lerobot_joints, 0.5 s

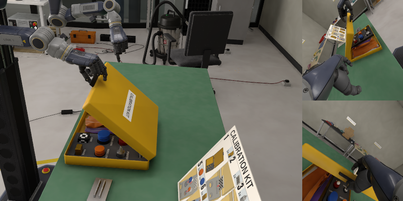R joints 23 -42 -24 130 -5 -33 -13, 362 -142 279, 38 1 -93, 93 4 38, 23, tips 15 20 124, 15 74 125, 6 43 75, -9 40 66, -21 39 59. L joints 100 33 -98 109 63 -80 -64, 364 218 233, 10 3 -99, -35 94 0, 46, tips 15 -5 124, 15 -89 125, 6 -43 74, -10 -41 66, -21 -39 59. Torso joints 793. Base. Camera 629 -1108 771, -6 86 -50, 99 10 6
{"right_j1.pos": 23.3, "right_j2.pos": -41.6, "right_j3.pos": -24.4, "right_j4.pos": 130.4, "right_j5.pos": -4.7, "right_j6.pos": -33.0, "right_j7.pos": -13.2, "right_grip.pos": 24, "right_thumb_x.pos": 15.2, "right_thumb_y.pos": 20.3, "right_thumb_z.pos": 124.4, "right_index_x.pos": 15.2, "right_index_y.pos": 73.6, "right_index_z.pos": 125.1, "right_middle_x.pos": 6.3, "right_middle_y.pos": 43.3, "right_middle_z.pos": 74.6, "right_ring_x.pos": -9.5, "right_ring_y.pos": 40.5, "right_ring_z.pos": 66.1, "right_little_x.pos": -21.4, "right_little_y.pos": 39.4, "right_little_z.pos": 59.2, "left_j1.pos": 100.5, "left_j2.pos": 32.6, "left_j3.pos": -98.3, "left_j4.pos": 109.4, "left_j5.pos": 63.3, "left_j6.pos": -79.6, "left_j7.pos": -63.9, "left_grip.pos": 48, "left_thumb_x.pos": 14.6, "left_thumb_y.pos": -4.8, "left_thumb_z.pos": 124.1, "left_index_x.pos": 15.0, "left_index_y.pos": -89.1, "left_index_z.pos": 125.4, "left_middle_x.pos": 6.2, "left_middle_y.pos": -43.2, "left_middle_z.pos": 74.3, "left_ring_x.pos": -9.6, "left_ring_y.pos": -40.6, "left_ring_z.pos": 65.9, "left_little_x.pos": -21.3, "left_little_y.pos": -39.0, "left_little_z.pos": 59.4, "t1.pos": 793.4, "forward.pos": 0.0, "left.pos": 0.0, "turn_left.pos": 0.0}

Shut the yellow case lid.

{"right_j1.pos": 12.6, "right_j2.pos": -50.8, "right_j3.pos": -14.3, "right_j4.pos": 122.6, "right_j5.pos": 2.2, "right_j6.pos": -7.2, "right_j7.pos": -14.2, "right_grip.pos": 23, "right_thumb_x.pos": 14.9, "right_thumb_y.pos": 21.9, "right_thumb_z.pos": 123.5, "right_index_x.pos": 15.0, "right_index_y.pos": 73.6, "right_index_z.pos": 125.1, "right_middle_x.pos": 6.2, "right_middle_y.pos": 43.5, "right_middle_z.pos": 75.1, "right_ring_x.pos": -9.5, "right_ring_y.pos": 40.6, "right_ring_z.pos": 66.2, "right_little_x.pos": -21.4, "right_little_y.pos": 39.4, "right_little_z.pos": 59.9, "left_j1.pos": 100.5, "left_j2.pos": 32.6, "left_j3.pos": -98.3, "left_j4.pos": 109.4, "left_j5.pos": 63.3, "left_j6.pos": -79.5, "left_j7.pos": -64.0, "left_grip.pos": 49, "left_thumb_x.pos": 14.6, "left_thumb_y.pos": -4.7, "left_thumb_z.pos": 124.1, "left_index_x.pos": 14.9, "left_index_y.pos": -88.7, "left_index_z.pos": 125.3, "left_middle_x.pos": 6.2, "left_middle_y.pos": -43.2, "left_middle_z.pos": 74.4, "left_ring_x.pos": -9.6, "left_ring_y.pos": -40.6, "left_ring_z.pos": 65.9, "left_little_x.pos": -21.1, "left_little_y.pos": -39.0, "left_little_z.pos": 59.4, "t1.pos": 793.5, "forward.pos": 0.2, "left.pos": 0.2, "turn_left.pos": 0.0}
